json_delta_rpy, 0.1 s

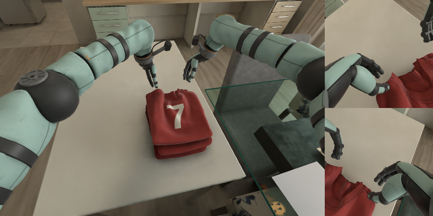R 645 -191 122, -47 34 -82, 88 8 -47, 26, tips 13 20 104, 18 58 105, 4 59 105. L 636 -56 111, -46 -26 -85, -86 -12 50, 23, tips 13 -21 104, 18 -57 105, 3 -57 105. Base. Head -8 38. Camera 192 -13 504, 63 -11 -77, -14 -99 3

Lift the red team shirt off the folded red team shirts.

{"right": {"position": {"x": 0.2, "y": -1.4, "z": 0.4}, "rotation": {"roll": 0.0, "pitch": 0.2, "yaw": -0.5}, "grip": 0.33}, "left": {"position": {"x": 0.9, "y": -3.1, "z": -0.8}, "rotation": {"roll": 0.6, "pitch": 0.1, "yaw": -0.5}}}
